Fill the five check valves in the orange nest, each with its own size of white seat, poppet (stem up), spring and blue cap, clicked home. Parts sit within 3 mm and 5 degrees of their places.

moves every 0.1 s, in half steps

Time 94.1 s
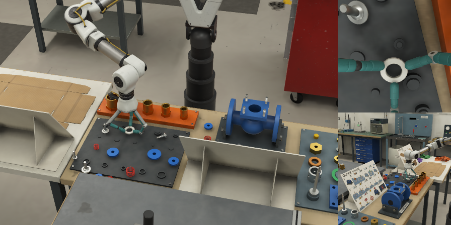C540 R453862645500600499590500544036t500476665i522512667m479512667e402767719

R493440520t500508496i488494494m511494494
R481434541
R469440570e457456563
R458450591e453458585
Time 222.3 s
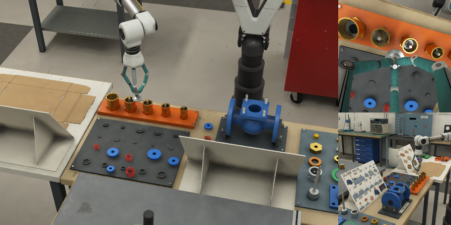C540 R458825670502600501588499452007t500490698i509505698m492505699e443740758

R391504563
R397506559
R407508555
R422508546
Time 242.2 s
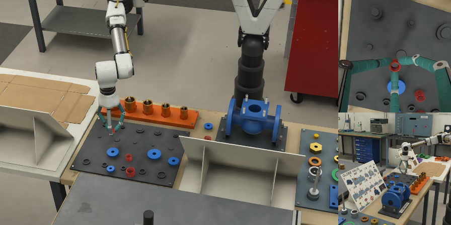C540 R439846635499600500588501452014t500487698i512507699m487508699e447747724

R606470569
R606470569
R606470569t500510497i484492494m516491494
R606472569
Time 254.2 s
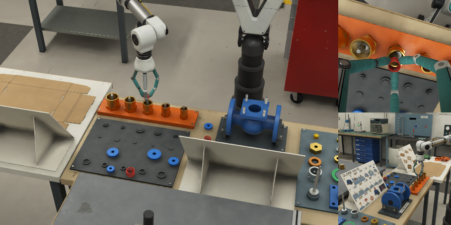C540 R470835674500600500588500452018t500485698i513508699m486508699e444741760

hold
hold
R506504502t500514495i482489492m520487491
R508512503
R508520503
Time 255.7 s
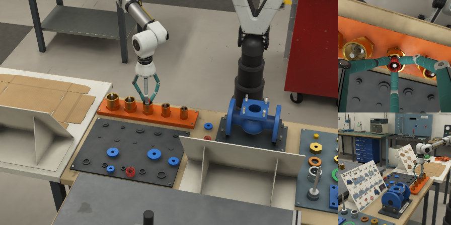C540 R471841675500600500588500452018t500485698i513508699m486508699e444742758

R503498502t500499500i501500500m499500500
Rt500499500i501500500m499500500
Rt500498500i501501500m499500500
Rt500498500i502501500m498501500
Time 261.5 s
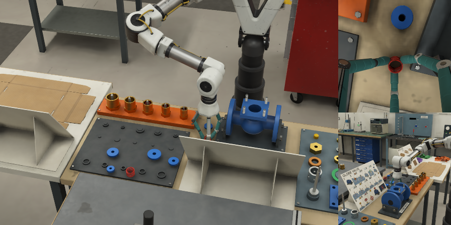C540 R532858632500600500588500452022t500484698i516509699m484509699e466760691

R502488501t500511497
R502476501
R498464503i482490493
R483454512i483491494
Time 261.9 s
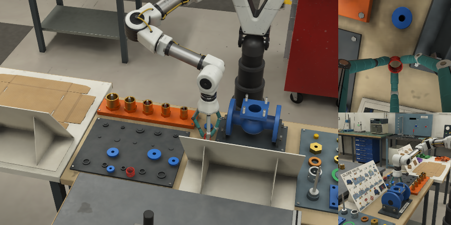C540 R532854633500600500588500452022t500484698i516509699m484509699e465759691

R459450527i484492494m516491494e463466542
R434452543t500510497i485492495m515492495e449464567
R413458557t500509497e440464588
R401466563m514492495e439468602
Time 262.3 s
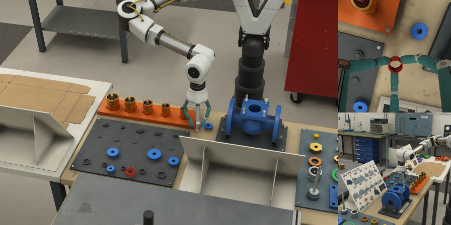C540 R519846640500600500588500452022t500484698i516509699m484509699e457753701

R397472565i485493495e443472610
R396474564e451474613
R397474565e457476618
R396474566e464474619
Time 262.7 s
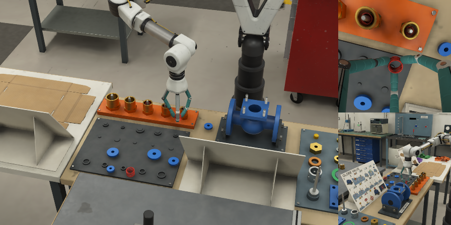C540 R500842651500600500588499452022t500484698i516510699m484509699e448748720

R396474566e474474613
R397474565
R397474565i485492494m516493494
R397474565
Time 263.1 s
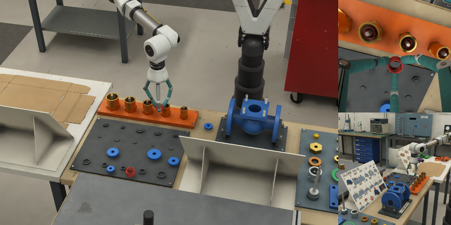C540 R481838662500600500588500452022t500484698i516509699m484509699e444744741

R397474565
R398474563
R403478561t500510497i483491494m516491494
R413480554
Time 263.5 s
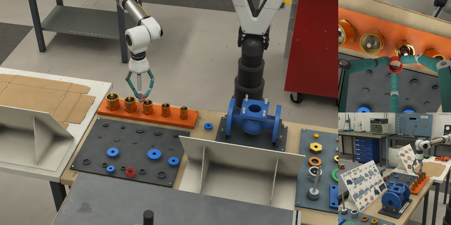C540 R463834673500600500588500452022t500484698i516509699m484509699e444741759

R428488548
R445496536
R463504525
R479506514
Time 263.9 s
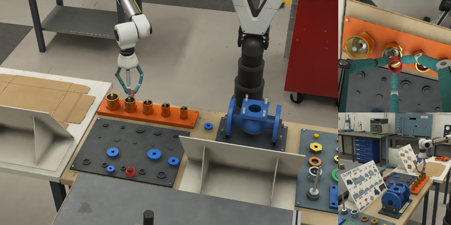C540 R453834679500600500588500452022t500484698i516509699m484509699e445740768

Rt500509497i484492494m516492494
hold
R502498501
hold
Rt500510497i483491494m517492494
R502500501
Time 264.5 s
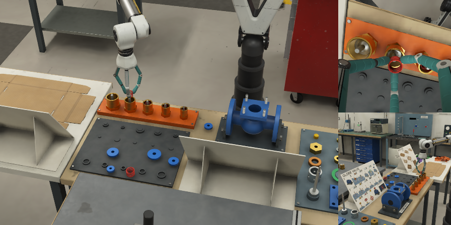C540 R452834679500600500588500452022t500484698i516509699m484509699e445740768

R498508503
R498516503
R499526504
R500528503
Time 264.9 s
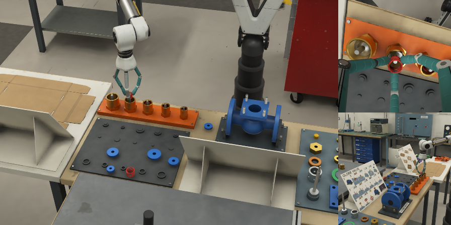C540 R451837679500600500588500452022t500484698i516509699m484509699e445740768

R503524502
R502516501
hold
Ri483492494m516492494
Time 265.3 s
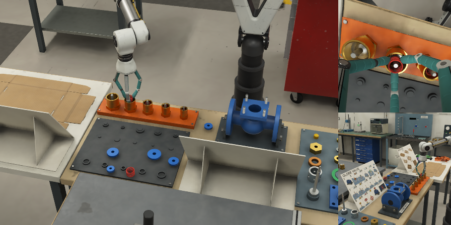C540 R451841679500600500588500452022t500484698i516509699m484509699e445740767

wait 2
Ri482491493m517491494
R503498502t500505499i491496497m509495497
Rt500501500i500500501m501500500
Rt500499500i501500500m499501500
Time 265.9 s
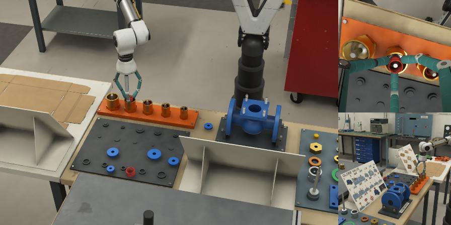C540 R451841679500600500588500452023t500484698i517510699m484510699e445740767

R503498502t500498500i501500500m499501500
Rt500497500i502501500m498501500
Rt500496500i503501500m497501500
Rt500491501i507504500m494503500
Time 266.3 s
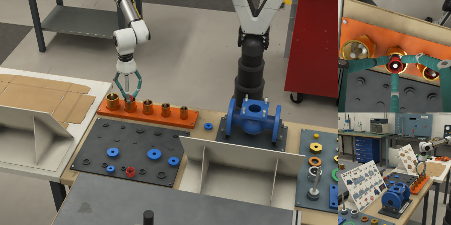C540 R451841680500600500588500452027t500481698i517511699m482511699e445740767

Rt500490501i508504500m493504500
Rt500495501i509505501m492504501
Ri509504502m492504502
Ri502500501m493503502
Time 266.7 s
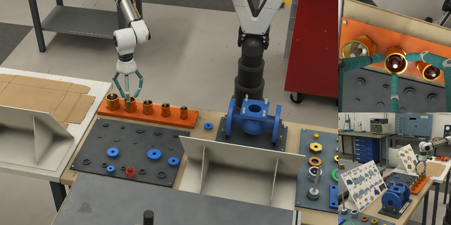C540 R451841680500600500588500452045t500473699i526515699m475515699e445740767

Ri498498500m500499500
R504492501i496498500m503498500
R504486501
R504478495
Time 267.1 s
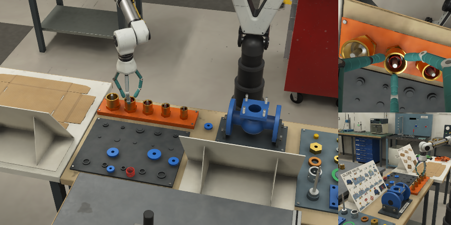C540 R451840680500600500588500452042t500473699i524513700m476513700e445740767

R503472482
R506476459
R511486430
R515496405
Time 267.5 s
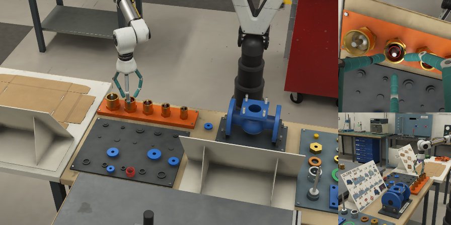C540 R452837673500600500588500452041t500473699i523513700m476513700e444741762

R516506387e491510390
R518510378
R518510375
R518512375
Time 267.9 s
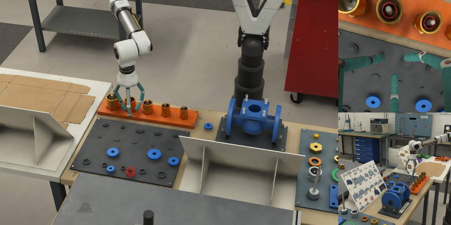C540 R455839652500600501588500452041t500473699i523513700m476513700e444743741

R519514376
R519514376
R519512373e535514378
R518510375e543512382
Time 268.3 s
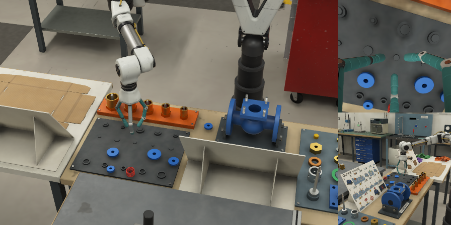C540 R458842630500600501588500452041t500473699i523513700m476513700e448746718

R518510375e553514379
R518510375e563518379
R519514376e574522378
R518512388e577522390
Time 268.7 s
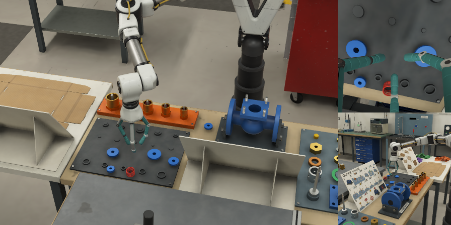C540 R461845604500600501588500452041t500473699i523513700m476513700e463749691

R515508408e572520409
R509504439
R506500469
hold
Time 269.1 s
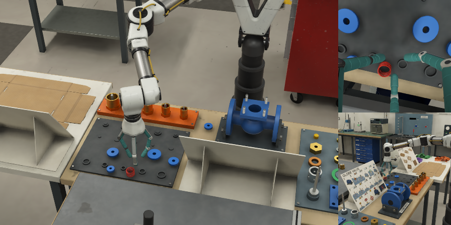C540 R463846594500600501588500452041t500473699i523513700m476513700e470751684

hold
hold
hold
hold
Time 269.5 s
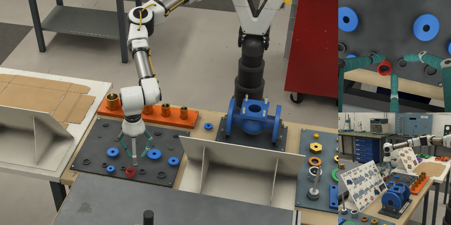C540 R463846594500600500588500452041t500473699i523513700m476513700e470751684

B504498500
B513493500
B523488500
B525487499
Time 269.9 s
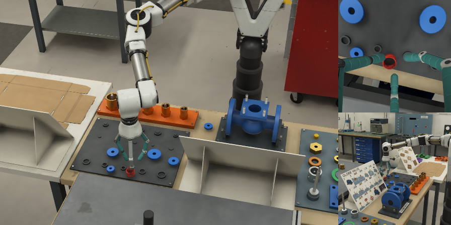C540 R459846588500600500588500452041t500473699i523513700m476513700e466751680

B516491499
hold
hold
hold
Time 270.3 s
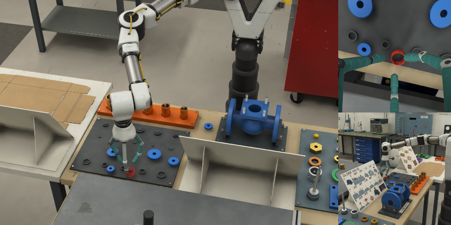C540 R456846587500600500588500452041t500473699i523513700m476513700e462751677

hold
hold
R499498504
hold
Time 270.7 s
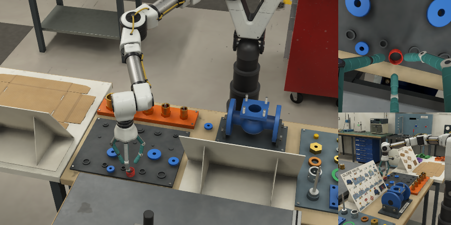C540 R456846586500600500588500452041t500473699i523513700m476513700e463751676

hold
hold
hold
R505514504
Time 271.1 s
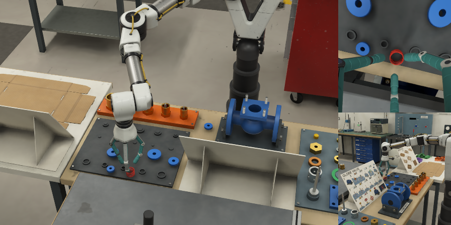C540 R456846586500600500588500452041t500473699i523513700m476513700e463751676

R506532502
R506542502
R504536501
R503528502
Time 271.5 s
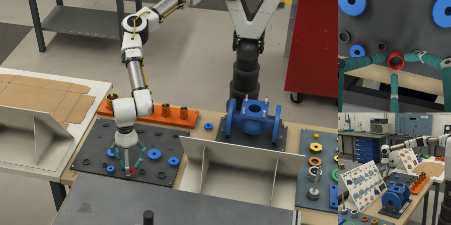C540 R456853586500600500588500452041t500473699i523513700m476513700e465755676

R503518502
R503508502
hold
hold
hold
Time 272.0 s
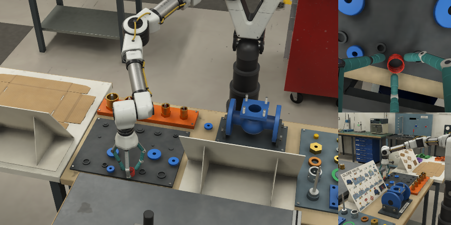C540 R456855586500600500588500452041t500473699i523513700m476513700e465756675

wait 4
Rt500505500i496498500m505498500
hold
Rt500505500i496498500m505497500
R503496502t500504499i494497498m506497498
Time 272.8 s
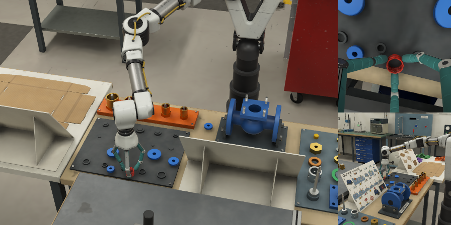C540 R456855586500600500588500452031t500479699i519511700m481511700e465756675

Rt500510497i486492495m514492495
Rt500511497i485491495m515491495
R503492502t500511497i485492495m515491495
R503486502i484492495m516491495
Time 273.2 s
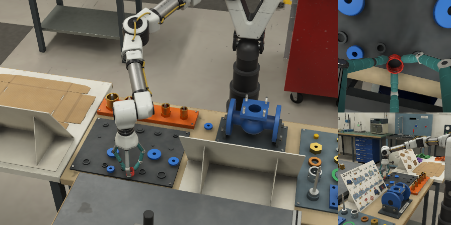C540 R457855586500600500588500452027t500481699i518510699m482510699e465756675

R501476508i485492495m515492495
R498468519t500510497
R494462541t500509497i487493496m514493495
R486462567e443474565
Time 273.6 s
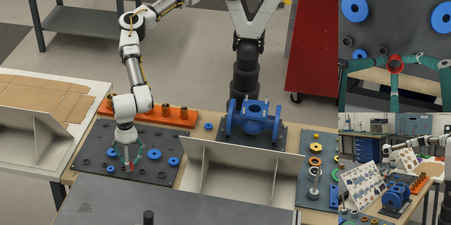C540 R456850590500600500588500452027t500481698i518510699m483510699e461754679

R480464595e429472592
R475468617t500510497i485492495m515492495e426472610
R474470626i484491494m516491494e431476619
R474472629e441480616
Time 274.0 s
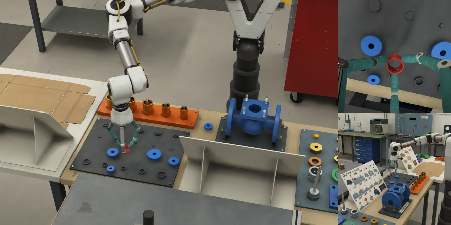C540 R451845610499600499588500452027t500481698i518510699m483510699e448748697

R474472629e450482618
R474472629e458482624
R474470629t500511497e466482623
R473470628
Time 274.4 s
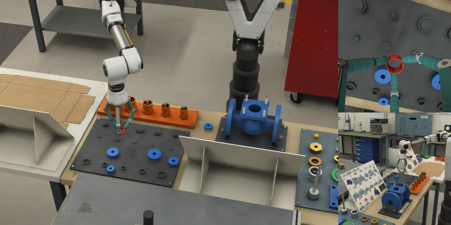C540 R444839636500600499588500452027t500481698i518510699m483510699e438744725

R473472628
R474472629
R474472629
R474472629
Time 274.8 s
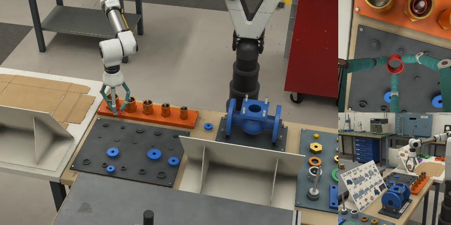C540 R440835655500600499588500452027t500481698i518510699m483510699e436742743

R474474626
R476474620
R478478607
R481484591
